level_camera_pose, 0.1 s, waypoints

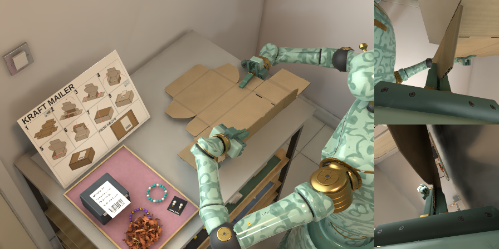R 214 1399 1198, -61 3 -79, 19 98 -11, 3. L 192 1306 912, 65 44 62, -68 -3 74, 3. Base. Camera 1463, 0 81 59, 100 0 0
R554850550439503421519598489003 L548826478565544562432497574003 B500500500

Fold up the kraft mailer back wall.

R553849549443508418490598517000 L551831478565544562432496574000
